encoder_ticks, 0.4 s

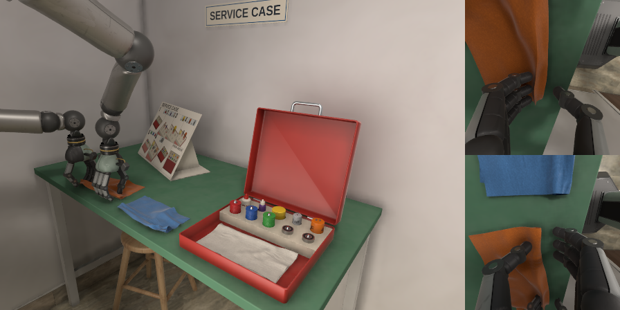R joints 64 8 -115 74 -56 -15 -25, 427 -32 24, -4 0 -100, -100 -2 4, 34, tips 0 -27 145, 23 25 147, 0 25 146, -23 25 147. L joints -4 2 -14 91 -10 -86 24, 424 147 25, 1 1 -100, -100 -1 -1, 34, tips 0 27 145, 23 -25 147, 0 -25 146, -23 -25 146. Torso joints 924. Base. Camera -140 -882 481, 81 50 -31, 54 -84 2
2776,2142,735,2888,1409,1873,1767,34,0,-27,145,23,25,147,0,25,146,-23,25,147,2003,2073,1894,3085,1932,1067,2324,34,0,27,145,23,-25,147,0,-25,146,-23,-25,146,924,0,0,2048

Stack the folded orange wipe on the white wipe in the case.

2769,2137,732,2873,1417,1874,1759,34,0,-27,145,23,25,147,0,25,146,-23,25,147,2005,2075,1891,3072,1934,1080,2325,34,0,27,145,23,-25,147,0,-26,146,-23,-25,147,924,0,0,2048
